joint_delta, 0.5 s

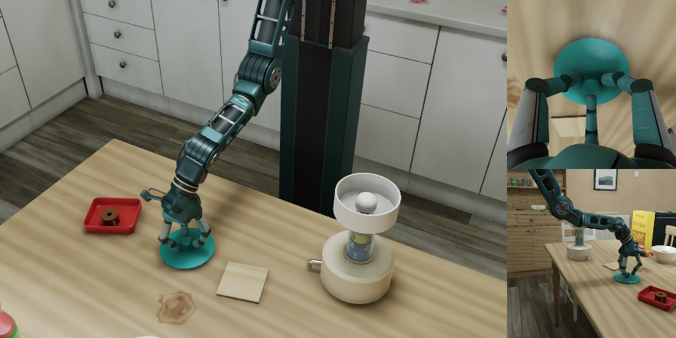R joints -3 21 60 -16 -44 -155, 553 0 36, -1 0 -100, -97 26 1, 38, tips 0 -29 151, 23 13 151, -22 13 151. Torso joints 766. Camera 1231 670 1009, -64 -44 -63, -56 83 -1

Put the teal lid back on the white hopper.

R500504479494518508505t500500501i502501502m498501502
